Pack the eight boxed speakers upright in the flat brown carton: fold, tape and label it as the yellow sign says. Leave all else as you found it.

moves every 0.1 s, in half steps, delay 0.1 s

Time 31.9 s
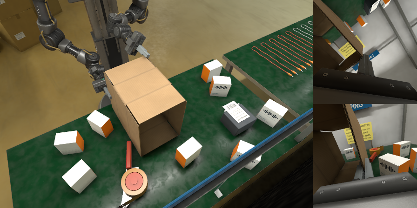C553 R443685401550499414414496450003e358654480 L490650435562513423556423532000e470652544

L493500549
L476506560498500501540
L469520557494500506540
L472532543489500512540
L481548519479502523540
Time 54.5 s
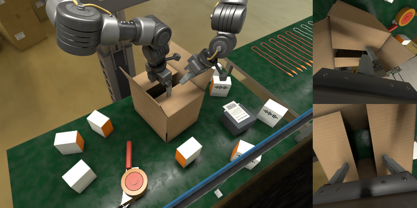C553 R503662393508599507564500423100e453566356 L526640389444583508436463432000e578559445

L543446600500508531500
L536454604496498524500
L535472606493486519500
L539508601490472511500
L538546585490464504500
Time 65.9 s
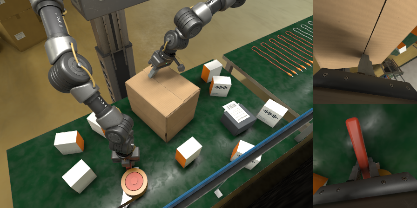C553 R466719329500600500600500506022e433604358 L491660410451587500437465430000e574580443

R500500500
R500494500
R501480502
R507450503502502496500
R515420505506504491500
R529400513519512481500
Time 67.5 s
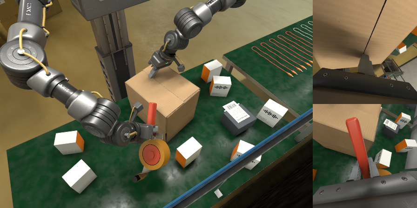C553 R499661348553566553585466459022e414586345 L491660410451587500437465430000e574580443

R583396550544516473500
R581398551541514475500
R582400553541512475500
R579402555540510473500
R576406554538508474500
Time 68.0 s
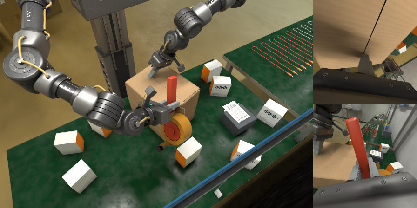C553 R519637360570530564571468437022e415595349 L491660410451587500437465430000e574580443

R571414550537508472500
R560430540534506474500
R538460528521504485500
R521484515
hold
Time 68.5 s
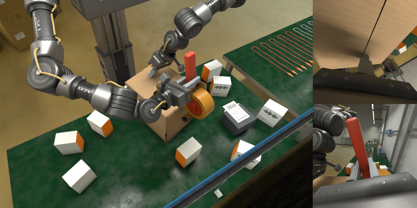C553 R534620370576500565563475426022e421605354 L491660410451587500438465430000e573580443

R499502503499500498500
R498500501
hold
hold
R498508508504496502500 L499508503
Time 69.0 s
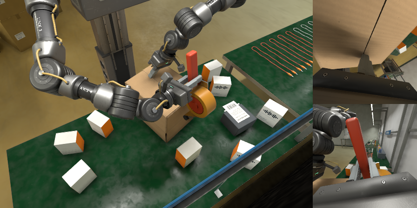C553 R534621370576500564562474426022e421606355 L491660410451587500437465430000e574580443

R499518517506492506500 L499512503
R497520525510492508500
R492514529510496508500
R487510525507500507500
R484504517505500504500
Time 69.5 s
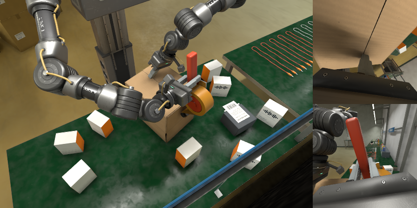C553 R533625375574500567566482427022e422608356 L491661410451587500438465430000e573581443

R489500512 L501508502
R492500510
R490486514505500504500
R483472518500500500500
R477460524496500498500
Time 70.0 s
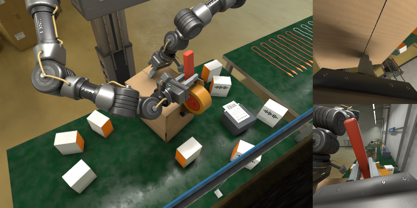C553 R532623377574500567566479428022e418609356 L491661410450587501438465430000e573581443

R474454526494500494500
R474454530493498493500
R471458532493498493500
R463470539490498492500
R456482546489500490500e449508501
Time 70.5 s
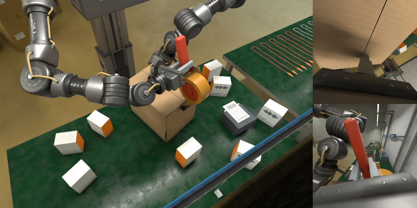C553 R526613383574500568563465431022e409609355 L491661410450587500438465430000e573581443

R451496554488500489500e445512506
R451504554489500490500 L500504504500498500500
R466510535493500493500 L503486512498492508500
L512470523495486519500
R499504503 L550474528494482528500e579512597
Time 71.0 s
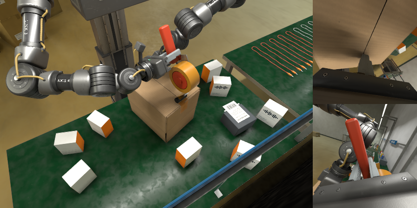C553 R516612394574499567558452435022e400611356 L491659411448585498441462429000e578582448

R504504502 L583490528493484530500
L580514523493488530500
R498504504501498502500 L552528515494490525500
R480508517496498498500 L520526506498494515500
R459514537493500493500 L504510500499496506500
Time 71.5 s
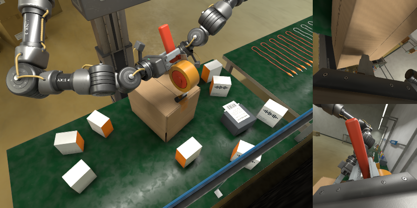C553 R516612395574500568559451436022e399612356 L505660417430570487460446425000e592589471

R438520560488500489500
R427524576485500488500
R425526584484500486500 L503506498
R423528585484500486500
R423532585484498486500
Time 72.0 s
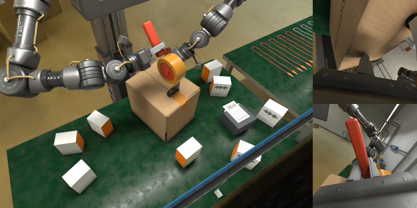C553 R500616411574499567551435443022e382617362 L505660417429569486462445425000e592589472

R424532582485498488500e435510531
R426534581485498488500e438510533
R428534578486500490500e438510536
R428536578486500490500
R428536578489498490500
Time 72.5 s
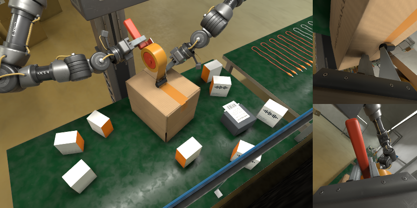C553 R482624431574500567539419456022e367620371 L505660417429569486462446425000e592589472

R431536575489498490500
R431538575488498491500
R433538574488500491500
R432538573489500490500
R438538567490500492500
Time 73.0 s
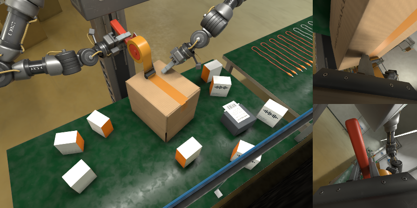C553 R465632450574500567527409470022e353622383 L505660417429569486462446425000e592589472

R445536560491498494500
R453534553492498495500
R459534544494500494500
R478536525493500497500
R498534504491500494500e506506501
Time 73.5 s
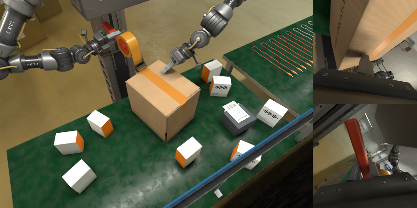C553 R452640464574499567519404478022e345622392 L505660417429569486462446425000e592589472

R509534492490498492500
R510534489
R507532493
R507528493498502497500
R511504488505502504500
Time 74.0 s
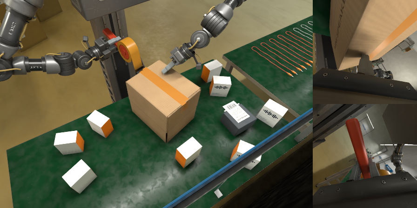C553 R453649463573500568517403481022e348624392 L506660417429569485462445425000e592589472

R517478482513502513500
R523458476518500517500
R525454473520502518500
R526452470522502517500
R528454469520502518500
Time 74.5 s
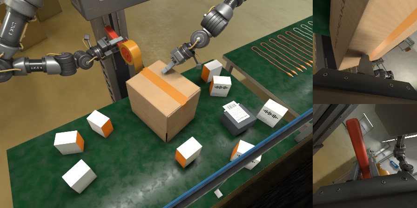C553 R456643459573500568532411466022e349623388 L506660417429569485462445425000e592589472

R531456467520502518500
R533458466522502520500
R534460465523500519500
R534462465522500517500
R533468466519500516500
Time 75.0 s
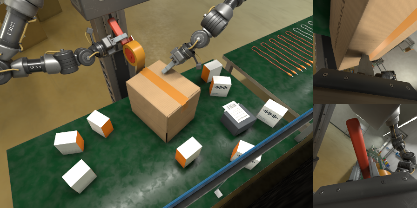C553 R464633451573500568548429449022e355622381 L506660416429569485462445425000e592589472

R525474473517502516500
R503488498510502508500
R480498522
R467504534
R471504532
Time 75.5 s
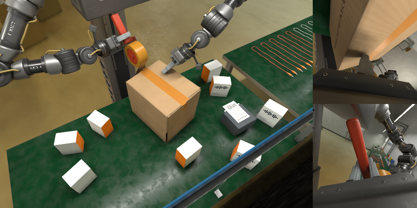C553 R465629450574500568554440441022e354621382 L506660416429569485462445425000e592589472

R484504519
R495500508
hold
hold
R499492498 L499498503502500499540
